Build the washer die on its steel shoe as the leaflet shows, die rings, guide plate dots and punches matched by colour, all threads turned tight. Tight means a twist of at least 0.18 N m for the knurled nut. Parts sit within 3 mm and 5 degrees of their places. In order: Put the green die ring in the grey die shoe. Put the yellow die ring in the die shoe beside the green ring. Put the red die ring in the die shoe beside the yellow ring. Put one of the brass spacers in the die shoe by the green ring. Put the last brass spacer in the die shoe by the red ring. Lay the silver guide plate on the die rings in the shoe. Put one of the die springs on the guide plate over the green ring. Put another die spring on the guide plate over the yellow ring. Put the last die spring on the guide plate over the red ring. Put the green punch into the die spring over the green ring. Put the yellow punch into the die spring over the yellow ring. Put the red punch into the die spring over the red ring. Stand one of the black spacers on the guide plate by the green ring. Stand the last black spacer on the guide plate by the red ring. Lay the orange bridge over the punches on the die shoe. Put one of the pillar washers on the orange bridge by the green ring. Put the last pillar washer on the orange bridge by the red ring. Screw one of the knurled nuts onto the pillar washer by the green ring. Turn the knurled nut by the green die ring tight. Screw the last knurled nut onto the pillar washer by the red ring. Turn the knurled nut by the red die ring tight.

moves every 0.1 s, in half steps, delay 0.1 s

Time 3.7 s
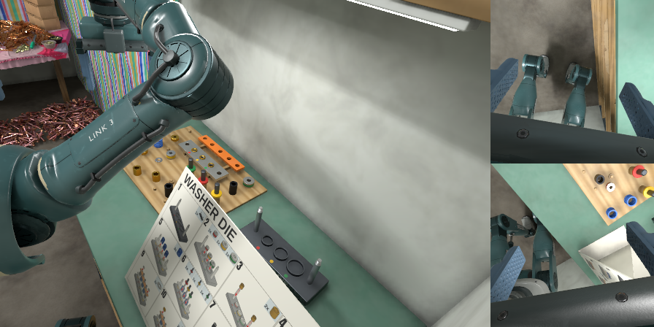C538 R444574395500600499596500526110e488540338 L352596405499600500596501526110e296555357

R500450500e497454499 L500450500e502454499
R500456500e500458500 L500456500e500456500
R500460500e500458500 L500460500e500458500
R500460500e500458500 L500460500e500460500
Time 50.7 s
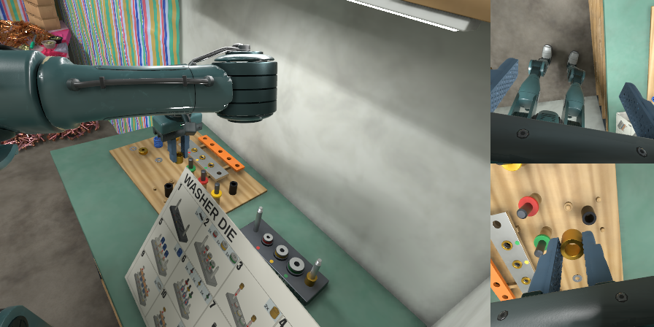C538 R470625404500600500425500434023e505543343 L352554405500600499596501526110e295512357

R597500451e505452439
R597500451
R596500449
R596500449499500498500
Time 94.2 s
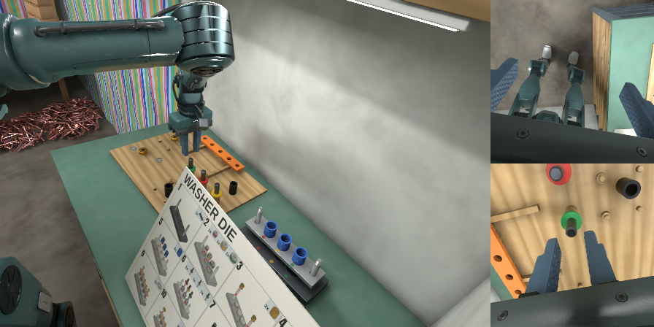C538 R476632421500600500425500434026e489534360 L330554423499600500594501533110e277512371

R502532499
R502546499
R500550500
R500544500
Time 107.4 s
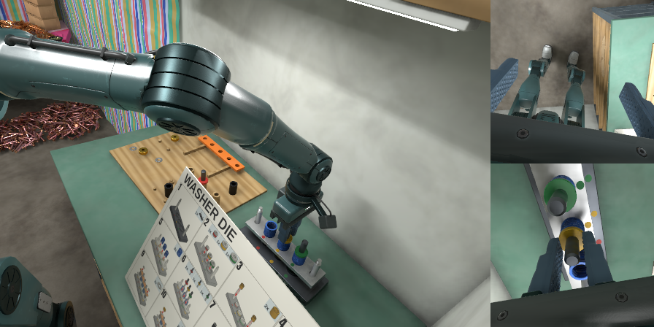C538 R541638358500600500425500434023e488539326 L330554423500600500594501533110e277512371

R500468500
R495442504
R471442527
R444458553500500500504e489448499
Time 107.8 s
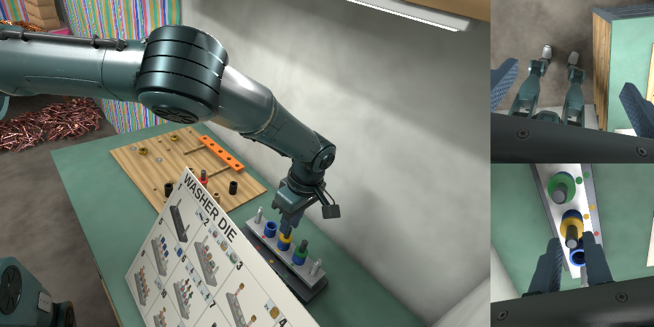C538 R541631358500600500425500434023e487534325 L330554423499600500594501533110e277512371

R428478569e493458511
R423494573e497468522
R421500573e500474530
R422500575e502480535
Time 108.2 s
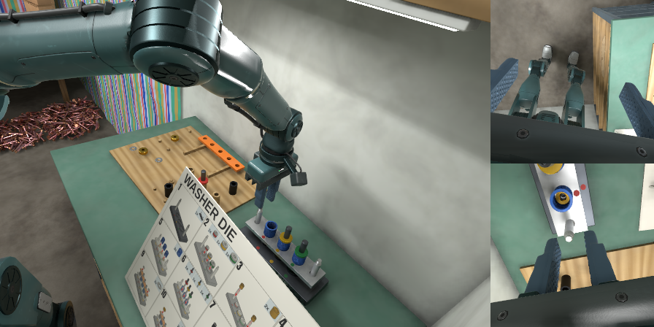C538 R526626371500600500425500434027e486525327 L330555423499600499594501533110e277512371

R422500575e503486539
R421502573e503492541
R423504573e504496543
R423508573e506504549
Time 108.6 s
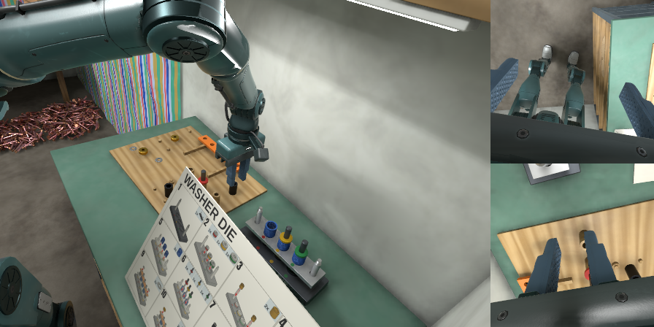C538 R507626389500600500425500434027e486521336 L330554423499600500594501533110e277512371

R423512573e507514551
R425516572e507524552
R438522559e507528546
R455526543
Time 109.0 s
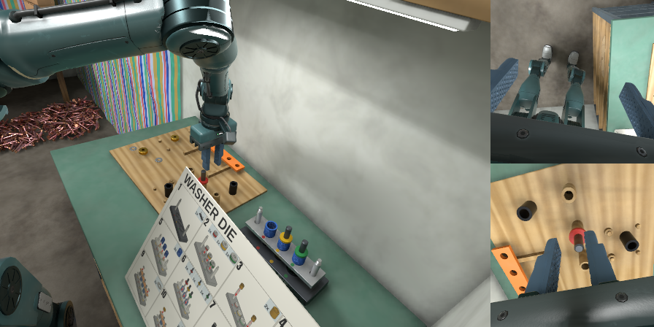C538 R491629405500600500425500434027e488524347 L330555423499600500594501533110e277512371

R478518522
R494506506500498500500
hold
hold
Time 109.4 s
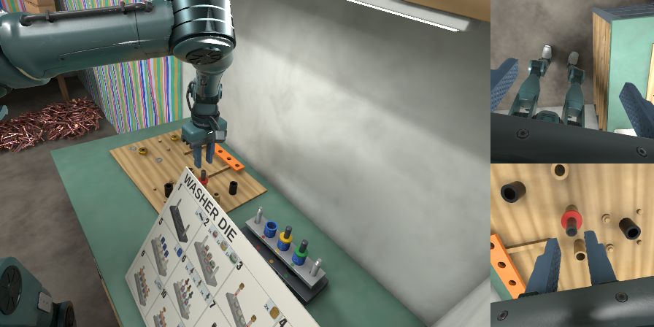C538 R486632409500600500425500433027e488527352 L330554423499600500594501533110e277512371

R502520499
R504542499
R502550499
R500548500
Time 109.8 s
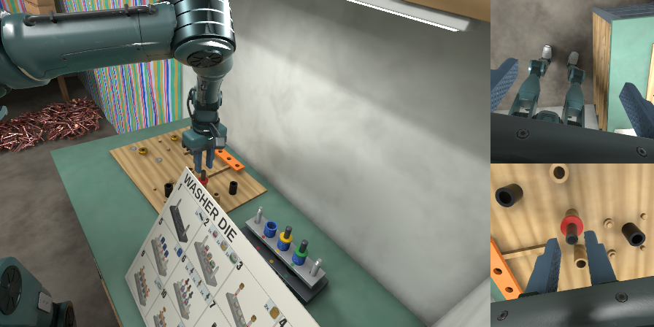C538 R487638409500600500425500433027e488529354 L330554423500600500594501533110e277512371

R500540500
R502530499
R500516500
hold
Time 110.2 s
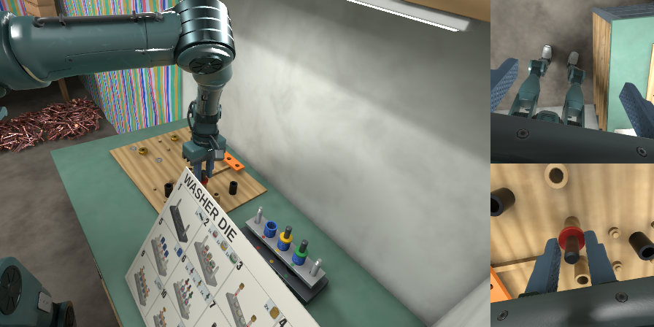C538 R487645409500600500425500434027e489533359 L330554423500600500594501533110e277512371

hold
R500498500500500500479
hold
R500500500
hold
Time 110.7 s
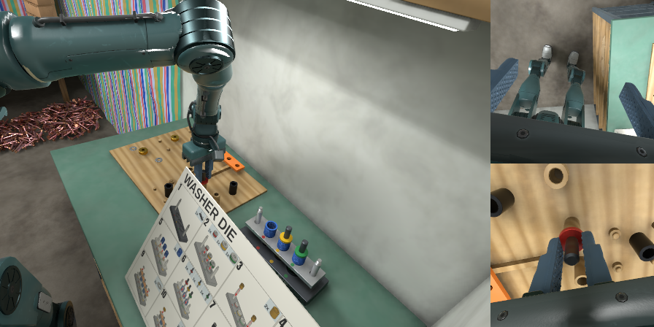C538 R487646409500600500425500434017e489534359 L330554423500600500594501533110e277512371

hold
hold
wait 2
R500480500
R500458500
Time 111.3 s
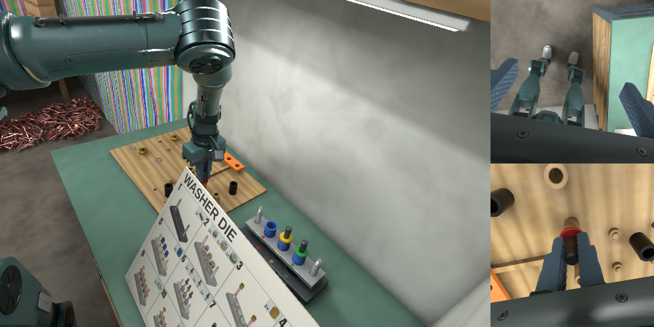C538 R487646409500600500425500434013e489534359 L330554423500600500594501533110e277512371

R500446500
R501446497
R506444481
R516444459e494462445
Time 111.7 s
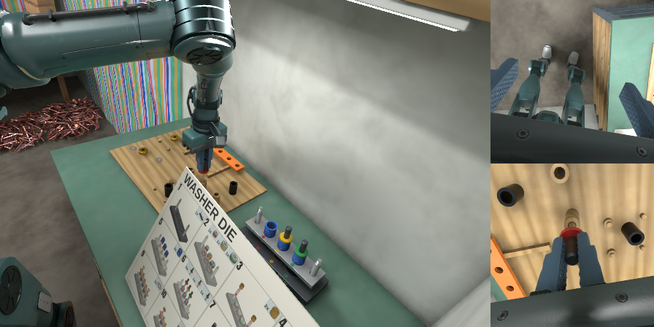C538 R487635408500600500425500433013e488528354 L330554423500600500594501533110e277512371

R527452438e490460434
R539464421e486460429
R550476417
R557484419
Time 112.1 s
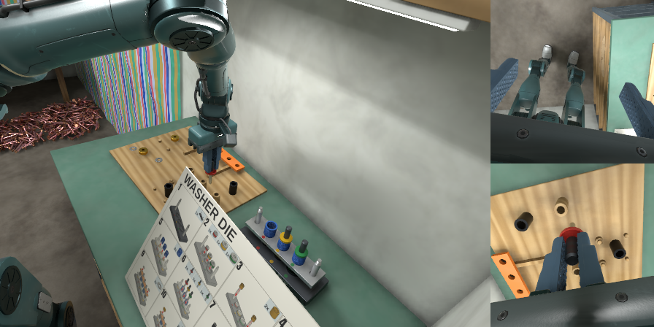C538 R494624394500600500425500434013e486519341 L330554423500600499594501533110e277512371

R565492423
R571496429
R578500437e497516459
R582502444
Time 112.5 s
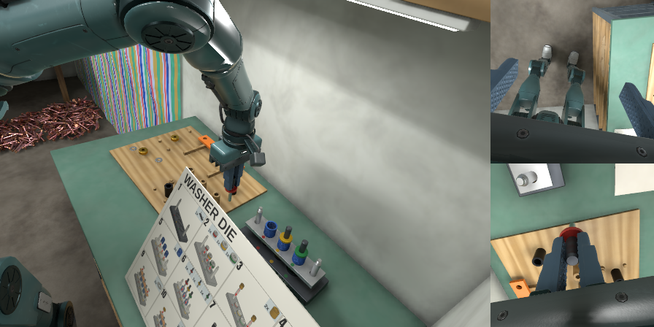C538 R508623378500600500425500434013e483516329 L330554423500600499594501533110e276512371

R588504453
R588508461
R577512472
R559512482
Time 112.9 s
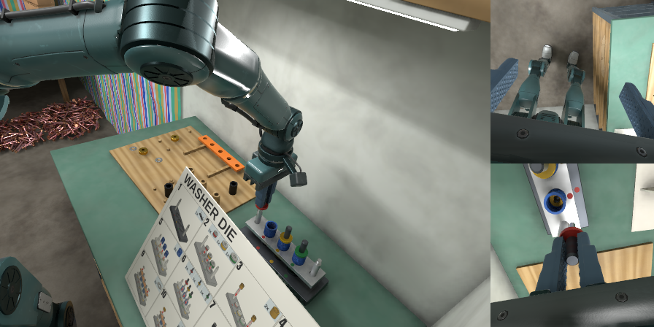C538 R527624368499600500425500434013e485523325 L330554423500600500594501533110e277512371

R531508492
R510502499
hold
R500498500
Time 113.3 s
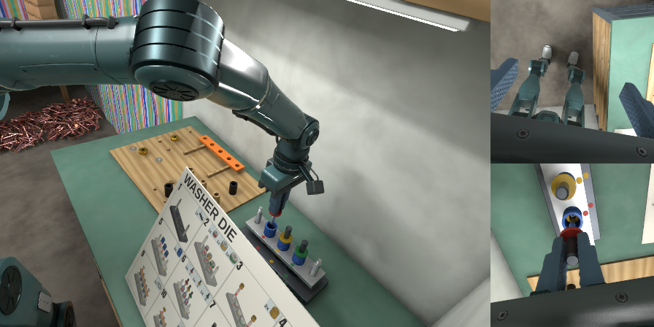C538 R533626366500600500425500433013e486528326 L330554423500600500594501533110e277512371

R500502500
R499518498
R499534498
R502534499
R500528500
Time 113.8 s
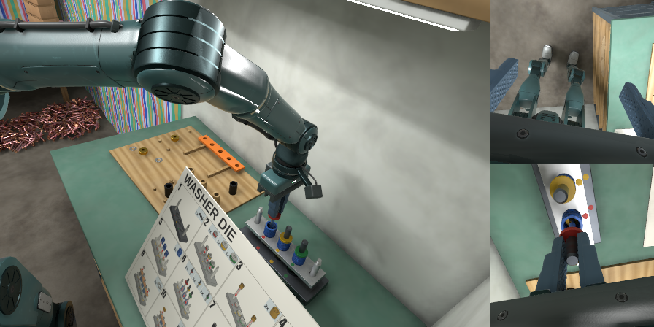C538 R533628366500600500425500433013e487530327 L330554423500600500594501533110e277512371

R500522500
R500520500
R500520500
R500522500
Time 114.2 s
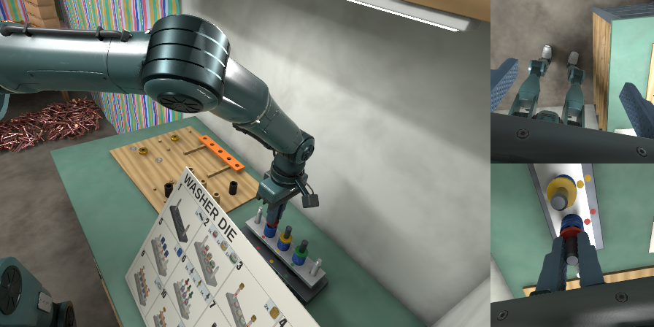C538 R533635366500600500425500433013e488533329 L330554423500600500594501533110e277512371

hold
hold
hold
R501502497500500500510
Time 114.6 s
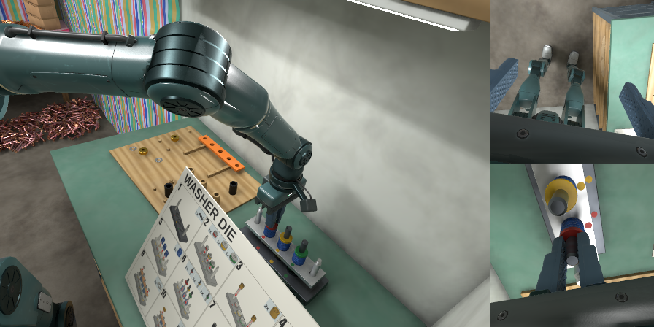C538 R533638366500600500425500433013e488535330 L330554423500600500594501533110e277512371

hold
hold
R499500503
R499484503
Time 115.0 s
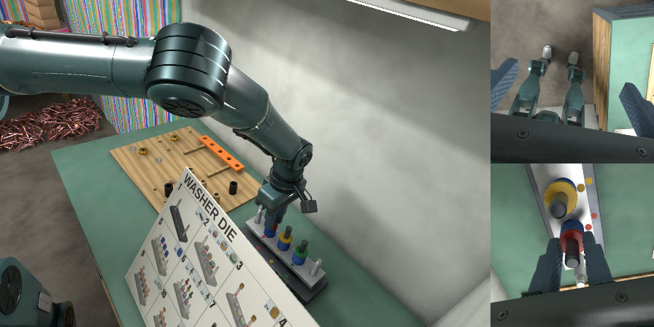C538 R533638366500600500425500433023e488535330 L330554423499600500594501533110e277512371

R500456500e492476484
R492440513e491466486
R475442544e495466504
R463458572500500500515e498474520
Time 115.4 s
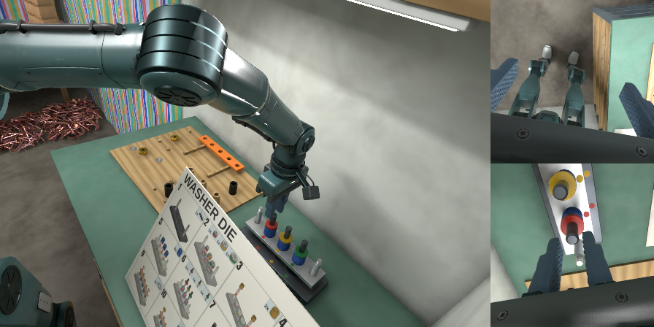C538 R532628369500600500425500434023e487530327 L330554423499600500594501533110e277512371

R457478584e504486537
R454496589
R454508589
R454518589
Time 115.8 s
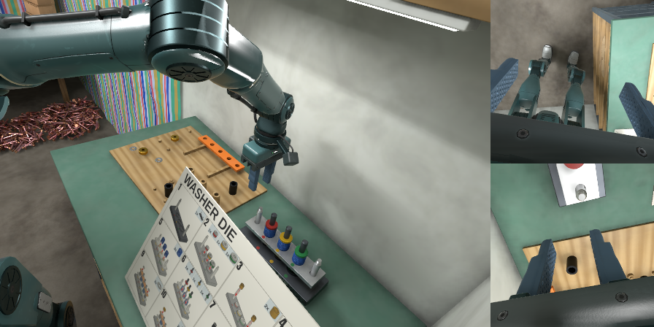C538 R524624384500600500425500434038e488526334 L330555423499600499594501533110e277512371

R455530585
R459544579
R463558572
R473562556
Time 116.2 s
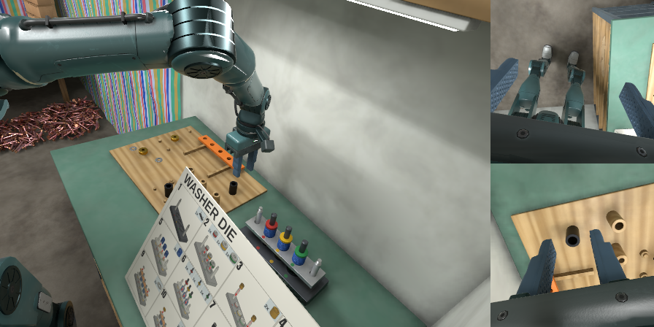C538 R513632405500600500425500434038e489530348 L330554423499600500594501533110e277512371

R484562533
R493546515
hold
hold
